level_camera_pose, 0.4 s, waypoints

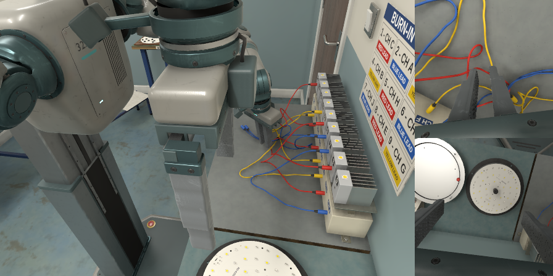R -13 246 215, 0 100 0, 21 0 98, 128. L 151 624 735, 16 98 11, -57 0 82, 19. Base. Camera 720, -6 62 78, 100 9 0
R497562304500600500521500598128 L538656434516598511443500582019 B500500500

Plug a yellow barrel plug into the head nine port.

L536664437513598512432500573019
